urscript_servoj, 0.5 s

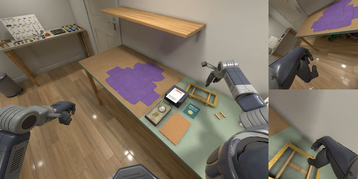R joints 63 73 -69 45 47 -61 29, 562 -633 89, -3 3 -100, 69 -72 -4, 34, tips 15 22 124, 21 71 126, 4 71 125, -9 32 68, -20 34 62. L joints 76 42 -69 128 42 -95 16, 409 249 143, 0 0 -100, -99 15 0, 9, tips 18 -30 107, 18 -64 108, 7 -44 74, -10 -40 66, -22 -39 59. Torso joints 557. Base. Camera 112 -14 617, 67 -11 -74, -17 -99 0
servoj([1.1044, 1.2705, -1.2027, 0.7938, 0.8233, -1.0610, 0.5021]) # right
rq_move(165) # right
set_thumb([0.015, 0.022, 0.124]) # right
set_index([0.021, 0.071, 0.126]) # right
set_middle([0.004, 0.071, 0.125]) # right
set_ring([-0.009, 0.032, 0.068]) # right
set_little([-0.020, 0.034, 0.062]) # right
servoj([1.3204, 0.7316, -1.2014, 2.2267, 0.7382, -1.6553, 0.2707]) # left
rq_move(232) # left
set_thumb([0.018, -0.030, 0.107]) # left
set_index([0.018, -0.064, 0.108]) # left
set_middle([0.007, -0.044, 0.074]) # left
set_ring([-0.010, -0.040, 0.066]) # left
set_little([-0.022, -0.039, 0.059]) # left
set_torso([0.557])
set_base([0.000, 0.000, 0.0000])

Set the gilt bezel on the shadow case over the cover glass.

servoj([1.1016, 1.2568, -1.2072, 0.7905, 0.8105, -1.0427, 0.5070]) # right
rq_move(166) # right
set_thumb([0.015, 0.022, 0.125]) # right
set_little([-0.019, 0.034, 0.062]) # right
rq_move(231) # left
set_little([-0.021, -0.039, 0.059]) # left
set_base([0.000, 0.000, 0.0006])
